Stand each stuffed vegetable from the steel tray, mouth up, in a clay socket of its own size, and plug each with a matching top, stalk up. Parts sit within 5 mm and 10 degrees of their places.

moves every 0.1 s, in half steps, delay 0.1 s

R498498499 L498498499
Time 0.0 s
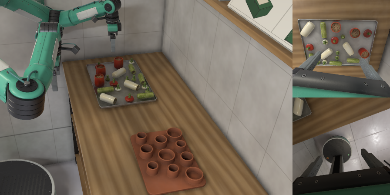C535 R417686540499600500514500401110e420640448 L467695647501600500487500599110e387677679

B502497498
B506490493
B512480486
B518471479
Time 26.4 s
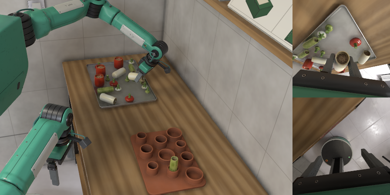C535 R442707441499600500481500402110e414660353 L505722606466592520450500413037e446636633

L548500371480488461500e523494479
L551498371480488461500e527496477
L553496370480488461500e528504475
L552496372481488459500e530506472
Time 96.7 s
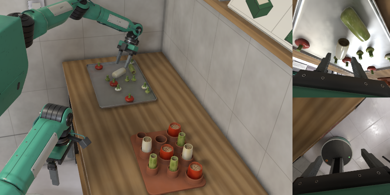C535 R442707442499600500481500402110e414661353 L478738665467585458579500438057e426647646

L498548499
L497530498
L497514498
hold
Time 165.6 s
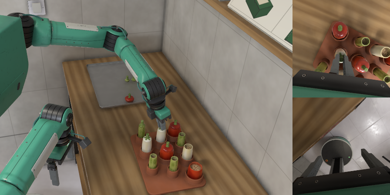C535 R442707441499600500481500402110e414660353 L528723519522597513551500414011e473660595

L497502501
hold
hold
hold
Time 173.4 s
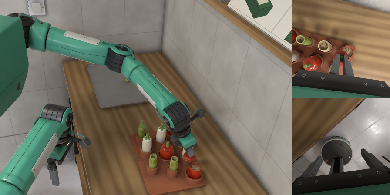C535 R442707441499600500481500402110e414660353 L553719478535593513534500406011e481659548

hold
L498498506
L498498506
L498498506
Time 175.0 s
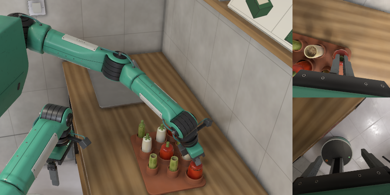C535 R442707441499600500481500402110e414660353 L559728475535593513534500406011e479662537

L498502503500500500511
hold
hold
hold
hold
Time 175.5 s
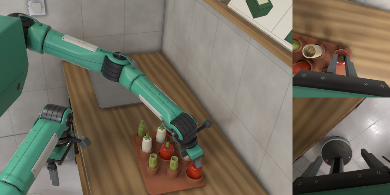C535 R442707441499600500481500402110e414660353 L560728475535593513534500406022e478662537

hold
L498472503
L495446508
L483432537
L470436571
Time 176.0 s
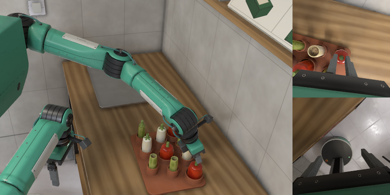C535 R442707441499600500481500402110e414660353 L558719478536592513534500406022e480658544

L458464601
L450496618
L449512622
L448514624501498503503
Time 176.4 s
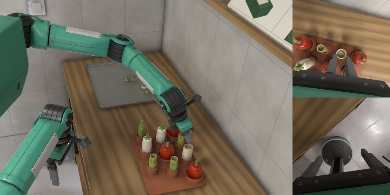C535 R442707441499600500481500402110e414660353 L549716501536592513534500406022e480658574

L446514623e468500620
L448514621
L448514624
L447514625500498500500
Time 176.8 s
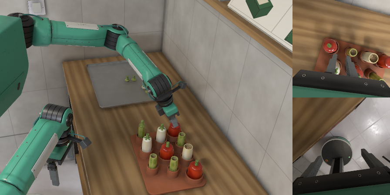C535 R442707441499600500481500402110e414660353 L538719528535593513535500406025e470658600

L446514623
L448514621
L449512619e429482590
L449512619
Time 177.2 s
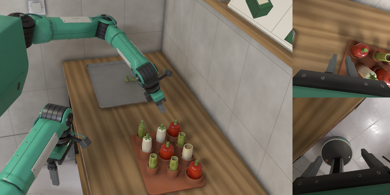C535 R442707442499600500481500402110e414661353 L527722554536592513535500407025e455655623

L448512621
L448512621
L449510619500498500500
L449512619500498500503
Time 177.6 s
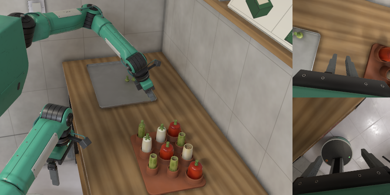C535 R442707442499600500481500402110e414661353 L516725581536592513536500407025e435651640

L448512617
L448510617
L450510618
L450510618
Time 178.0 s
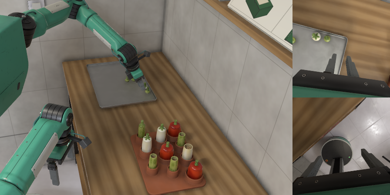C535 R442707442499600500481500402110e414661353 L505729607535593513536500407028e415643650

L449510619500498500500
L447512618
L449510615
L451508611e444476509
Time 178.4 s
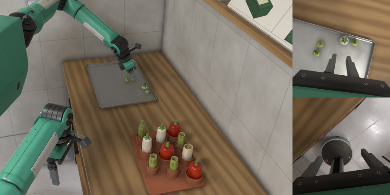C535 R442707442499600500481500402110e414661353 L494732634535593513537500407028e398634654

L461506589
L471504562
L484502532
hold
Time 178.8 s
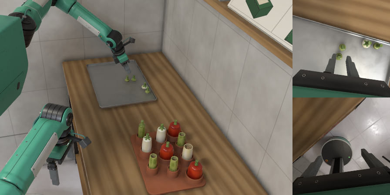C535 R442707442499600500481500402110e414661353 L488733648535593513537499407028e391631655

hold
hold
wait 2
L498498496
L497498493
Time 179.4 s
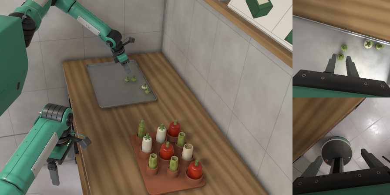C535 R442707442499600500481500402110e414661353 L488733648535593514537500407028e391632655

hold
hold
L498522496
L496548495
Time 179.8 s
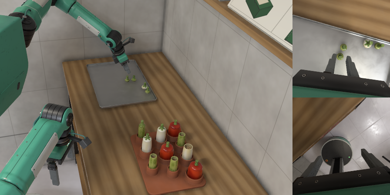C535 R442707442499600500481500402110e414660353 L488735648535593513537500407028e392632655

L497552498
L498540499
L497520498
L497506498
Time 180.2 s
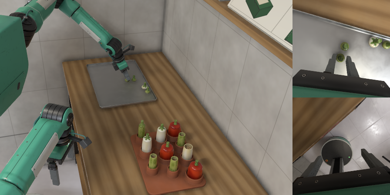C535 R442707442499600500481500402110e414661353 L488745647535593513537500407028e397635655

hold
hold
L498496499500498500481
hold
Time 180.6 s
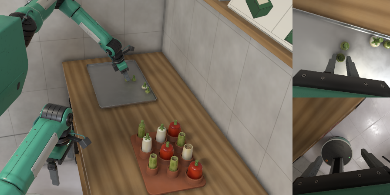C535 R442707442499600500481500402110e414661353 L488745647535593514537500407017e397635655

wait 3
L498498499500500500496
hold
hold
L497470498
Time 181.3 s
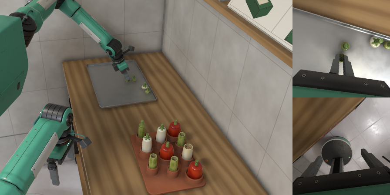C535 R442707442499600500481500402110e414661353 L488745647535593514538500407011e397635655

L499440494
L499412483
L504394464
L509406432
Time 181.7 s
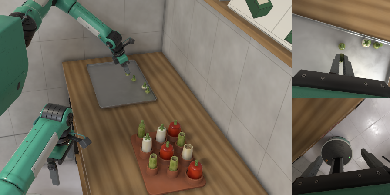C535 R442707442499600500481500402110e414660353 L488727644535593514538500407011e390630655

L515430400e509514501
L519458379
L522478371
L520488367
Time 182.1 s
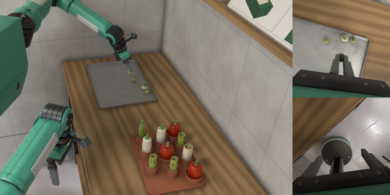C535 R442707442499600500481500402110e414661353 L492717619535593514538500407011e397634655

L518486366500502500500
L518484369
L519486369
L520486367
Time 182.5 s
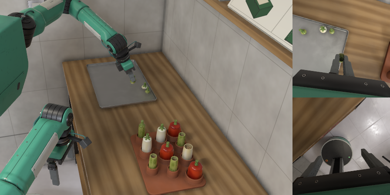C535 R442707442499600500481500402110e414661353 L497714590535593514537500407011e416643650

L519486369e613534447
L520486367500502500500e615530437
L521484368
L519486369
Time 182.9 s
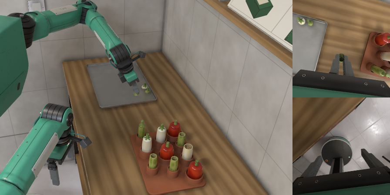C535 R442707442499600500481500402110e414661353 L502711561535593514537500407011e441650637

L517486371
L519486369
L519486369e592516388
L519486369500502500500e582510384
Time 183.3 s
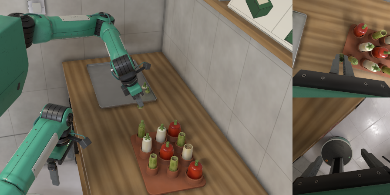C535 R442707441499600500481500402110e414660353 L506709533535593514537500407011e462656615

L519484369e572510382
L517486371e561508380
L519486369
L519498376
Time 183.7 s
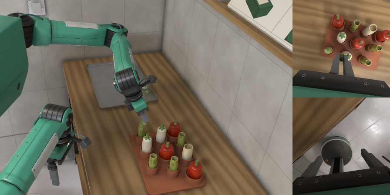C535 R442707441499600500481500402110e414660353 L511706504535593514536501407011e476657588

L515512388
L509534427498502499500
L504548469
L501534496
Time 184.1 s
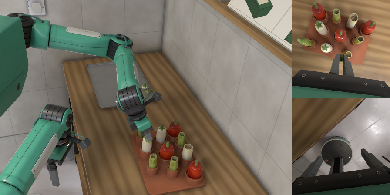C535 R442707441499600500481500402110e414660353 L514713486535593514536501407011e479662571

L499510504
hold
hold
hold
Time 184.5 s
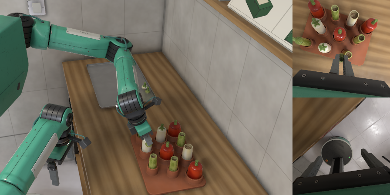C535 R442707441499600500481500402110e414660353 L514714487535593513535500406011e479662572

hold
L498498503
L497498505
L497500505
hold
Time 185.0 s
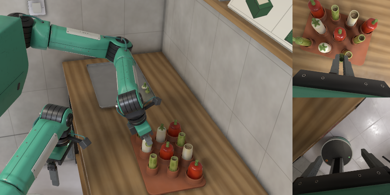C535 R442707441499600500481500402110e414660353 L514714487535593513535500406011e479662572

L499498502
hold
L505502492
L520510473
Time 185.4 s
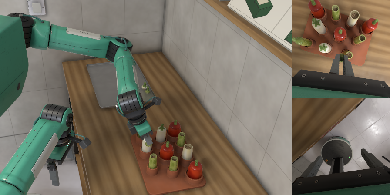C535 R442707441499600500481500402110e414660353 L514715486535593513535500406011e479662571

L526518464
L517522473
L508522488
L501518498
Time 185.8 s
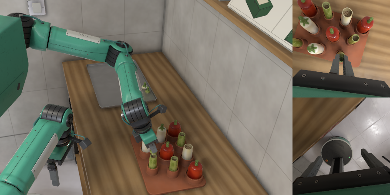C535 R442707441499600500481500402110e414660353 L519720481535593513535500406011e479664565

L499514502
L498514503
L499514502
hold
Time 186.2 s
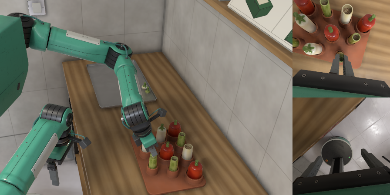C535 R442707441499600500481500402110e414660353 L519723481535593513535500406011e479666564

L497500501500500500511
hold
hold
L498498503
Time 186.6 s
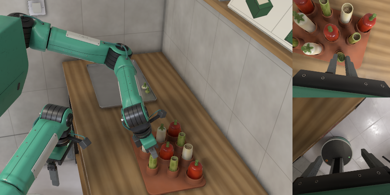C535 R442707441499600500481500402110e414660353 L519723481535593513535500406022e479666564

hold
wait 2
L499474502
L498446506
L496422524
